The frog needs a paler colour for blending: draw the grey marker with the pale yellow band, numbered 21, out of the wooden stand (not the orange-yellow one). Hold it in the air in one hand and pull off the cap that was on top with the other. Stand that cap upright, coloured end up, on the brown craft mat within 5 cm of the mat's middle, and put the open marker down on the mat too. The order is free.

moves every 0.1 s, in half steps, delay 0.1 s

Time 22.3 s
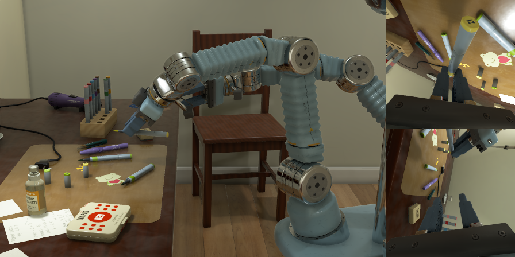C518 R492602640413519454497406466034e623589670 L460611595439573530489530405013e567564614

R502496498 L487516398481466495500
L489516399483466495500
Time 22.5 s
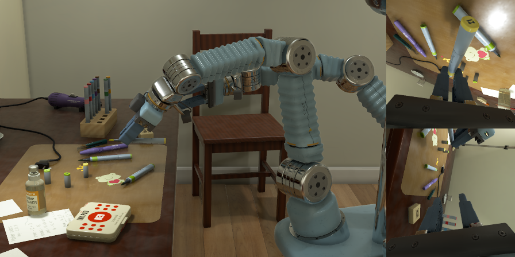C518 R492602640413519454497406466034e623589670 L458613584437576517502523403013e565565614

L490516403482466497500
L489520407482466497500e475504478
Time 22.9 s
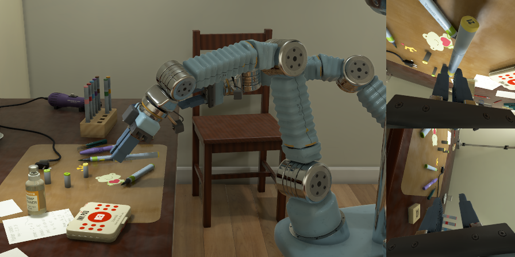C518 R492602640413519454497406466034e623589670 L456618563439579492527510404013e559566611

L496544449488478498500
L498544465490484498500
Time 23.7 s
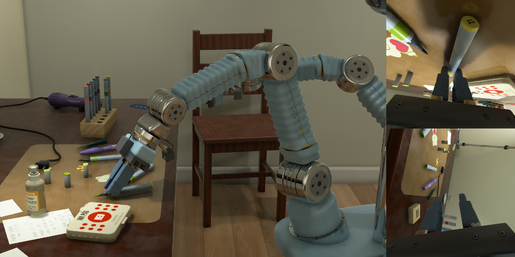C518 R492602640413519454497406466034e623589670 L454632550445579472544500410013e553567607

hold
hold
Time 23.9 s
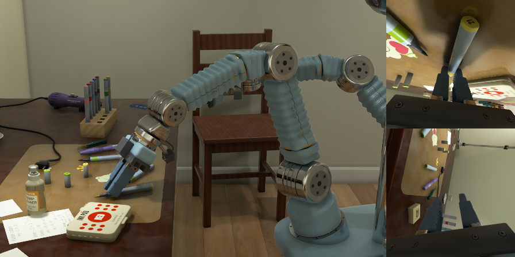C518 R492602640413519454497406466034e623589670 L454633550444578472544500410013e553567607

L500500498500500500523
hold
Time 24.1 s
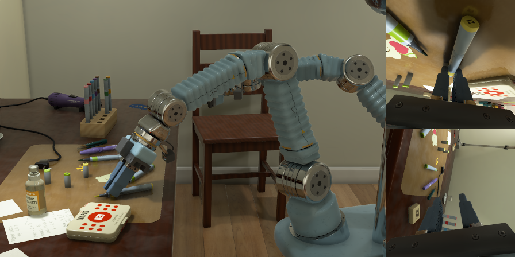C518 R492602640413519454497406466034e623589670 L454633550444578472544500410013e553567607

hold
hold
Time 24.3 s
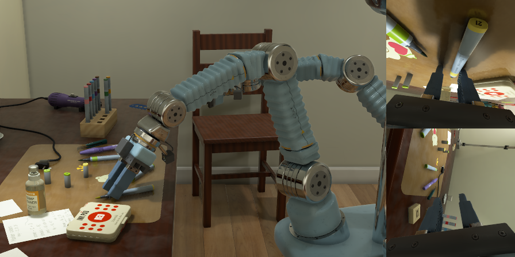C518 R492602640413519454497406466034e623589670 L454633550444578472544500410036e553567607

L504492501
L508480503
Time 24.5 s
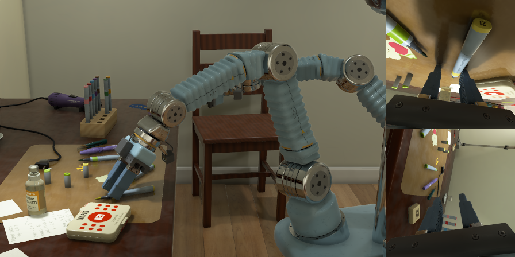C518 R492602640413519454497406466034e623589670 L454633550444578472544500410036e553567607

L515464505
L523444508
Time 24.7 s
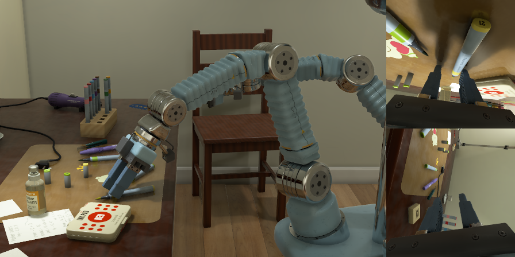C518 R492602640413519454497406466034e623589670 L455632551444578472544500410036e554567608

L529428511
L530422513
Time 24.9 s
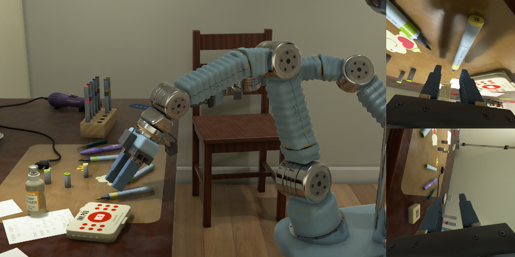C518 R492602640413519454497406466034e623589670 L457627552444578472544500410036e556566610

L526430513
L521450508
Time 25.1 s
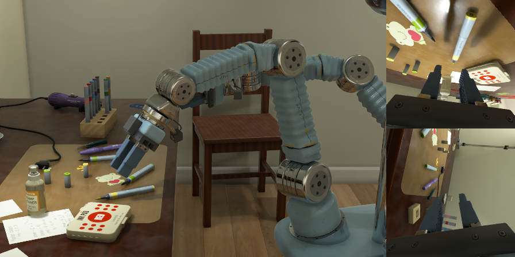C518 R492602640413519454497406466034e623589670 L460619553444578472544500410036e560565612

L514468502
L506484501
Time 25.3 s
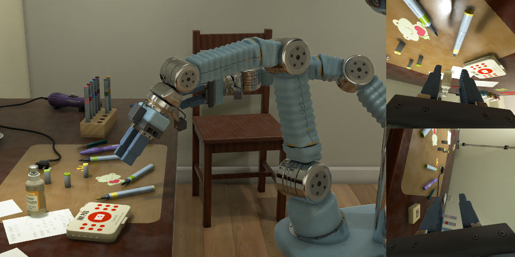C518 R492602640413519454497406466034e623589670 L462613554444578472544500410036e562565613

hold
hold
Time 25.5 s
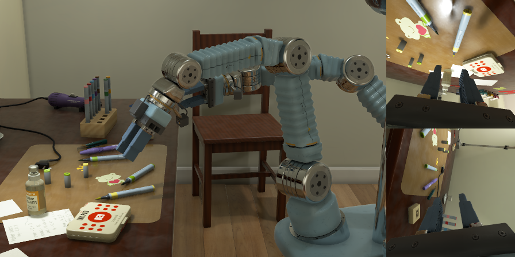C518 R492602640413519454497406466034e623589670 L463611555444578472544500410036e563565614

hold
hold
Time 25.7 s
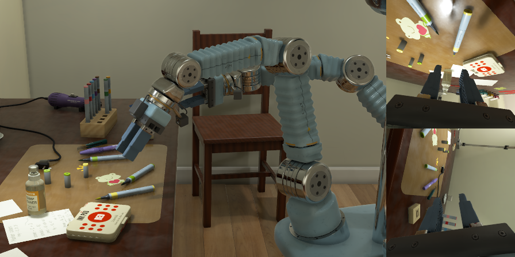C518 R492602640413519454497406466034e623589670 L462611555444578472544500410036e563565614

hold
hold
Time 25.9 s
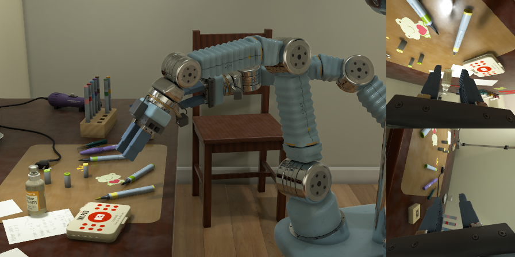C518 R492602640413519454497406466034e623589670 L462611555444578472544500410036e563565614

hold
hold
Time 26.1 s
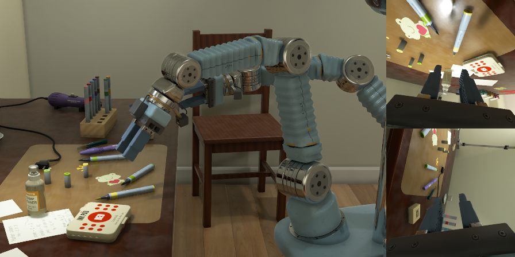C518 R492602640413519454497406466034e623589670 L462611555444578472544500410036e563565614

L502496498
hold
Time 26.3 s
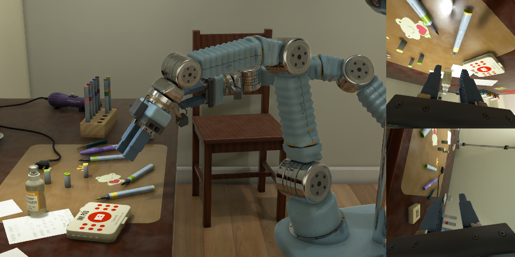C518 R492602640413519454497406466034e623589670 L462611555444578472544500410036e563565614

hold
hold
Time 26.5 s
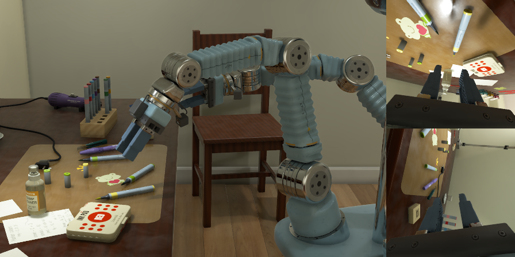C518 R492602640413519454497406466034e623589670 L462611555444578472544500410036e563565614

hold
hold
